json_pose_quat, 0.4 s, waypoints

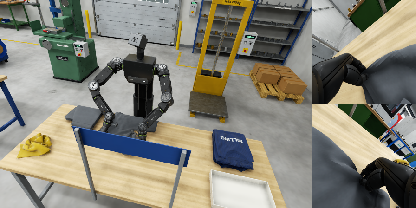R 571 -159 18, -1 1 -100, 92 -40 -2, 1, tips 13 35 102, 18 49 105, 3 49 104, -11 45 102, -23 47 92. L 643 175 36, -2 -1 -100, -97 -25 2, 0, tips 14 -38 102, 17 -50 105, 4 -48 105, -11 -43 102, -23 -45 92. Base. Camera 1512 402 1155, -80 -12 -58, -20 98 7
{"right": {"position": [0.571, -0.159, 0.018], "rotation": [0.006, -0.835, -0.550, 0.004], "gripper": 0.001, "thumb": [0.013, 0.035, 0.102], "index": [0.018, 0.049, 0.105], "middle": [0.003, 0.049, 0.104], "ring": [-0.011, 0.045, 0.102], "little": [-0.023, 0.047, 0.092]}, "left": {"position": [0.643, 0.175, 0.036], "rotation": [0.008, 0.791, -0.612, -0.005], "gripper": 0.000, "thumb": [0.014, -0.038, 0.102], "index": [0.017, -0.050, 0.105], "middle": [0.004, -0.048, 0.105], "ring": [-0.011, -0.043, 0.102], "little": [-0.023, -0.045, 0.092]}, "base": [0.000, 0.000, 0.000]}

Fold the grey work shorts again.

{"right": {"position": [0.565, -0.157, 0.048], "rotation": [-0.019, -0.817, -0.577, -0.013], "gripper": 0.000, "thumb": [0.015, 0.050, 0.095], "index": [0.017, 0.038, 0.101], "middle": [0.003, 0.045, 0.103], "ring": [-0.011, 0.046, 0.102]}, "left": {"position": [0.635, 0.187, 0.085], "rotation": [-0.020, 0.776, -0.631, 0.014], "thumb": [0.015, -0.051, 0.096], "index": [0.017, -0.038, 0.101], "middle": [0.004, -0.043, 0.103]}}
